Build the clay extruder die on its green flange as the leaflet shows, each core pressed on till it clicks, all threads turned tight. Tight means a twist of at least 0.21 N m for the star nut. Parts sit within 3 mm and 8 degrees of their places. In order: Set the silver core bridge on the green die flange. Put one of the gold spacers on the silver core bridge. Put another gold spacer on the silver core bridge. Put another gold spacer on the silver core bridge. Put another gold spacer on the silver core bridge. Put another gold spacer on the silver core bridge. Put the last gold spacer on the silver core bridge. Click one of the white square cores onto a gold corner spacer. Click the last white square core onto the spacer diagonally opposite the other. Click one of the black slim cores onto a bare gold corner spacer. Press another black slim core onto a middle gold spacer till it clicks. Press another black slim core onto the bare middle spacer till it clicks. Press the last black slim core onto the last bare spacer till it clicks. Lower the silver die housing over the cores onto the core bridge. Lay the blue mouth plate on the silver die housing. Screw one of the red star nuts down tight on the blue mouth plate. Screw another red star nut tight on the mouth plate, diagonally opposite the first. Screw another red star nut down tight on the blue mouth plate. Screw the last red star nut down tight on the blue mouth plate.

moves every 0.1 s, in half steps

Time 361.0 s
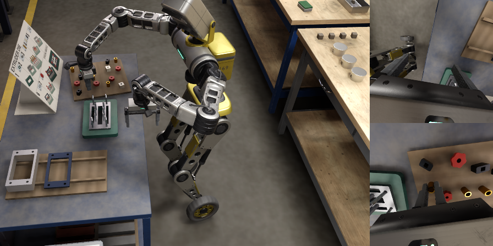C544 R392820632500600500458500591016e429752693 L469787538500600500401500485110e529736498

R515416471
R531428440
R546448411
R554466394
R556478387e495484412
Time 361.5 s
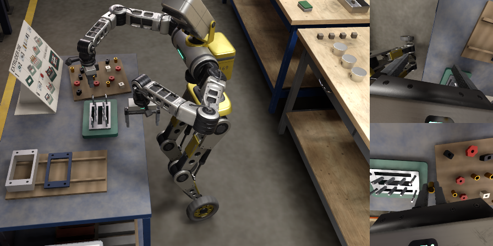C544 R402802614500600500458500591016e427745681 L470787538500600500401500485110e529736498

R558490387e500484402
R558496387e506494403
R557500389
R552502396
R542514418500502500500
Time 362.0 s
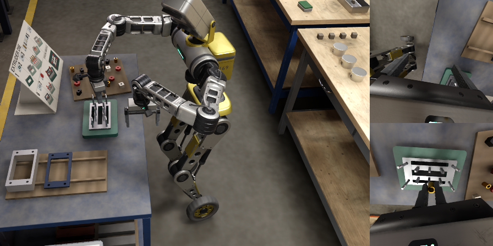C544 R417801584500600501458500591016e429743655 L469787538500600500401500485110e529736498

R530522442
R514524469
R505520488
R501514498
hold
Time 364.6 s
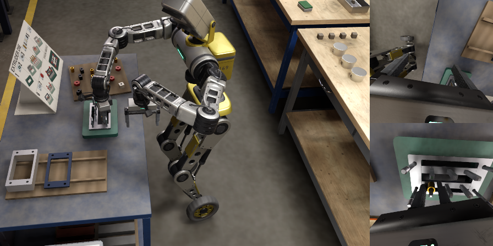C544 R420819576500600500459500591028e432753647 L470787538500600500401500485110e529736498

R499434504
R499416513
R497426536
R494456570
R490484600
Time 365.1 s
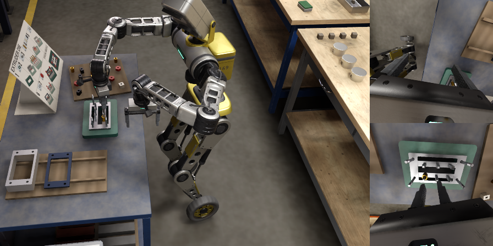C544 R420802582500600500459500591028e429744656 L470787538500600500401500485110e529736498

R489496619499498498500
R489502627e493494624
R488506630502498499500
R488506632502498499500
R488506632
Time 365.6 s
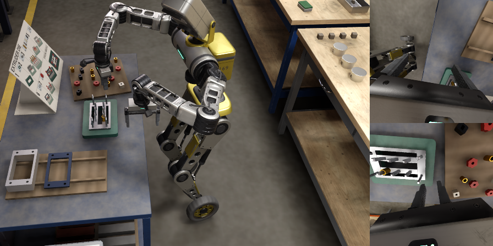C544 R417802617500600499457500590028e428743689 L469787538500600500401500485110e529736498

R489508625
R491514617
R494528591502498499500
R496550555
R497558526e509514516
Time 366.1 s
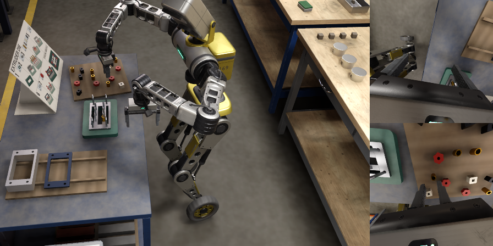C544 R415808644500600499456500590028e437747712 L470787538500600500401500485110e529736498

R498548509
R498528501
R500514500
R500504500
hold
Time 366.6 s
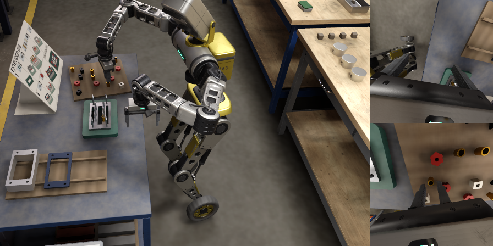C544 R415815645500600500456500590028e437749712 L469787538500600500401500485110e529736498

hold
R501522498500500500503
R501542498
R502544499
R500532500
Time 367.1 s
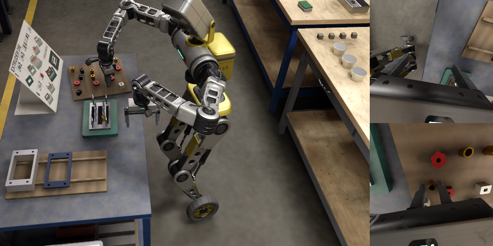C544 R415823644500600500456500590031e437752712 L469787538500600500401500485110e529736498

R500518500
hold
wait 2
R500500500500500500469
hold
hold
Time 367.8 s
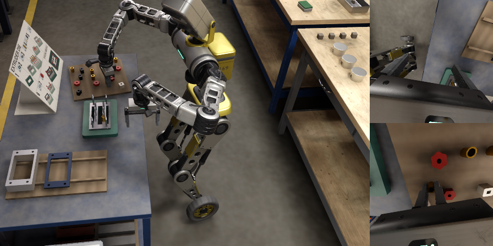C544 R415824644500600500456500590016e436752711 L469787538500600500401500485110e529736498

hold
R500486500
R500462500
R498438494
R500422484
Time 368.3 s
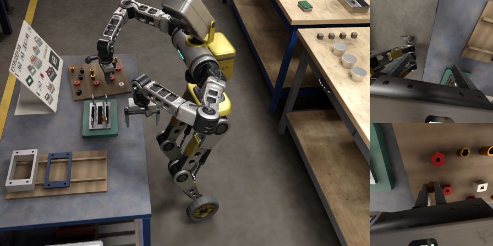C544 R415817644500600500456500590016e437750712 L470787538500600500401500485110e529736498

R499424459
R496440424
R493458398e463476411
R493468386e465480396
R494478381e473484387
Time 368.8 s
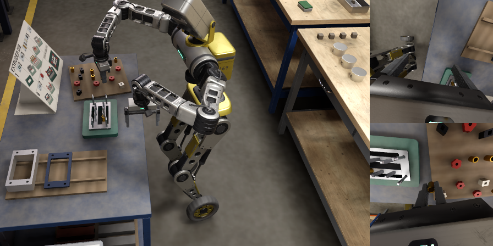C544 R414802623500600500456500590016e429744694 L469787538500600500401500485110e529736498

R494488379498502501500
R493496377
R493498375
R492502382
R494502388
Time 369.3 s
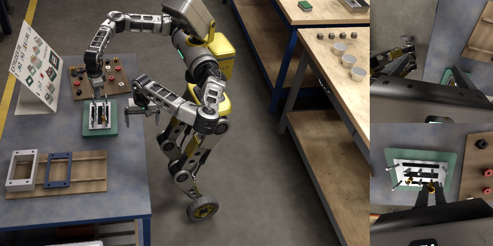C544 R412800591501600500457500590016e428743661 L469787538500600500401500485110e529736498

R495510406
R495520431
R495526460
R495524483
R496516495
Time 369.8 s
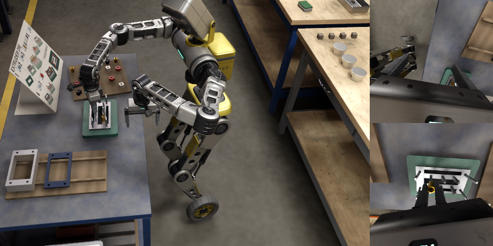C544 R411805575500600500457500590016e433747644 L469787538500600500401500485110e529736498

R498508501
R500504500
hold
hold
hold
R502510499
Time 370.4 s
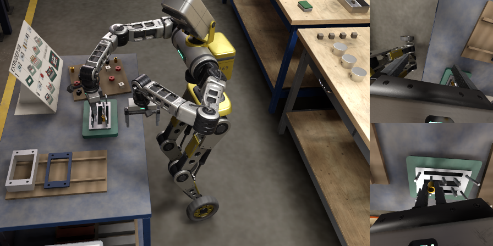C544 R411806575500600500457500590016e433747644 L470787538500600500401500485110e529736498

R502522499
R502536499
R500544500
R499544498
R500538500
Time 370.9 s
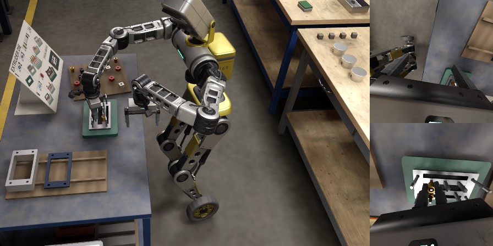C544 R411815575500600500457500590016e433752643 L469787538500600500401500485110e529736498

R500526500
R500518500
hold
hold
hold
R500504500502500499512
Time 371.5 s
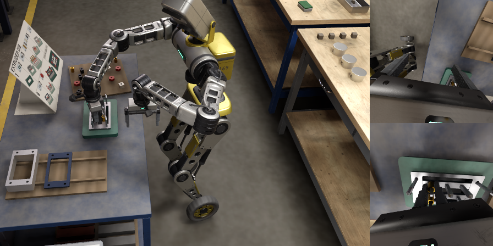C544 R411819575500600500457500590016e434754643 L470787538500600500401500485110e529736498

hold
hold
R498498501
R498484501
R500458500
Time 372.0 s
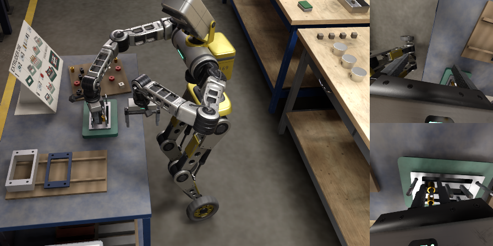C544 R411819575500600501457500590028e434754642 L469787538500600500401500485110e529736498

R499432504
R497416513
R492426538
R484458571
R478484601
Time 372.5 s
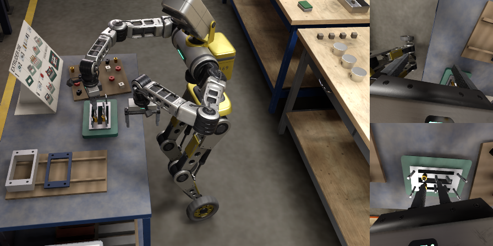C544 R409802583500600500457499590028e430745652 L470787538500600500401500485110e529736498

R473498620499498498500
R472502626e485490620
R471504628e495496619
R471504628e504502613
R471506628502498499500e516502610
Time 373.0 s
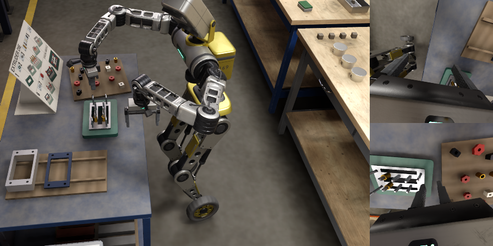C544 R402801616500600500456500590028e427744683 L469787538500600500401500485110e529735498

R471506630
R473502628
R474504623
R475512615
R479528589
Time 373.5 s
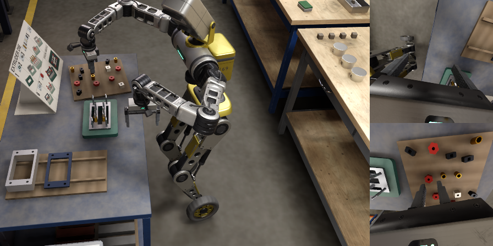C544 R395803649500600500455500589028e435746709 L469787538500600500401500485110e529737498

R486550554500498500500
R494556524
R498546509
R501528502
R500514500
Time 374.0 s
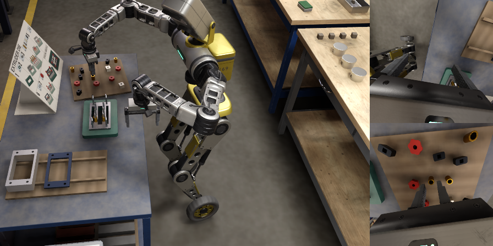C544 R393814657500600500454500589028e437750713 L469787538500600500401500485110e529737498

hold
hold
hold
R501522498500500500503
R501542498
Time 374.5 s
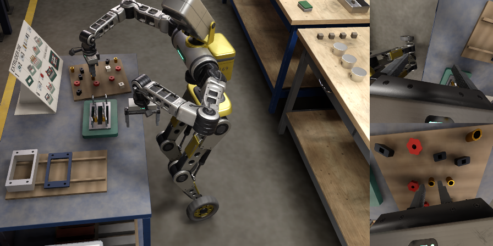C544 R393817656500600500454500589031e437751713 L470787538500600500401500485110e529737498

R500546500
R500532500
R500516500
hold
hold
hold
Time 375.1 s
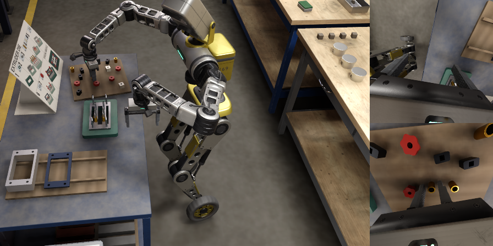C544 R393824656500600500454500589031e437754712 L469787538500600500401500485110e529737498

R500500500500502500469
hold
hold
hold
R500486500
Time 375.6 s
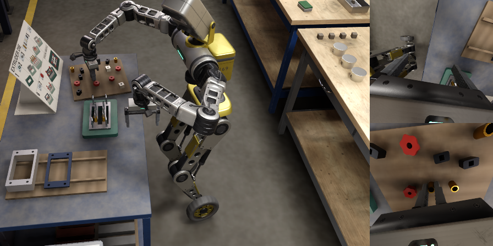C544 R394824657500600500455500589016e437754712 L469787538500600500401500485110e529737498

R500460500
R502434493
R507418481
R516424454
R528442422
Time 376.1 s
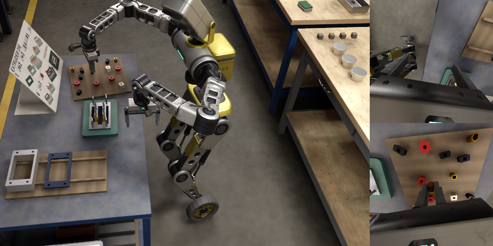C544 R396806650500600500455500589016e436749711 L470787538500600500401500485110e529737498

R538460396e470478436
R541470385e468478422
R544480382e473480416
R544490380e477488409
R543496378e481496401
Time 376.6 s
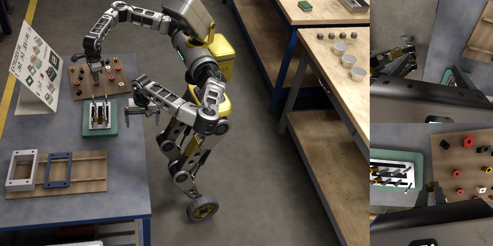C544 R407801619500600501455500589016e429744690 L469787538500600500401500485110e529737498

R543498378
R544500382
R542502387
R536508403499500502500
R526518429
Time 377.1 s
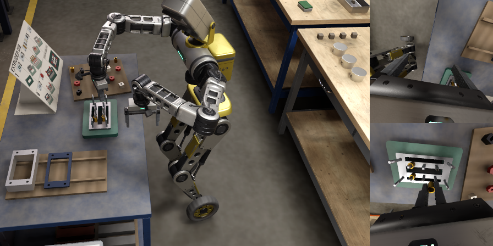C544 R418802590500600501455499589016e428744663 L470787538500600500401500485110e529737498

R515524456
R507524479
R502516493
R500508500
hold
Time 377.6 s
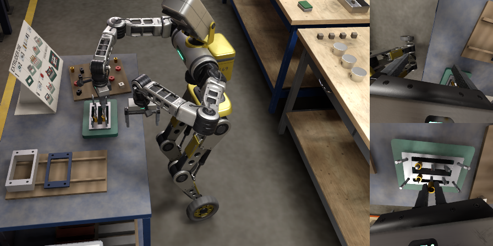C544 R419806586500600500455500589016e429747657 L469787538500600500401500485110e529737498

hold
hold
R500510500
R501522502
R501538502
R500544500
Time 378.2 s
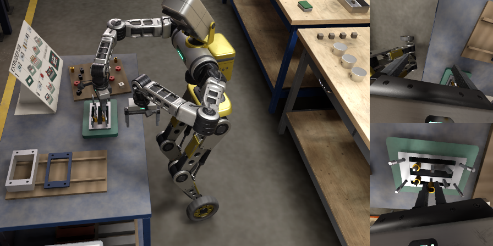C544 R419810586500600500455500589016e429749657 L470787538500600500401500485110e529737498

R499544498
R500538500
R500528500
R500518500
hold
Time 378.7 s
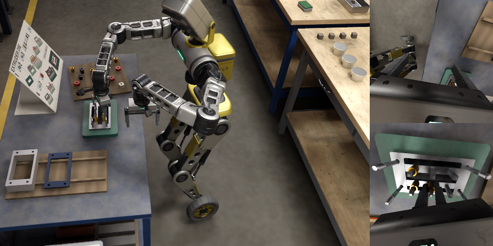C544 R419819586500600500455500589016e429753656 L470787538500600500401500485110e529737498

hold
R500500500
hold
hold
hold
R500500500500500500512
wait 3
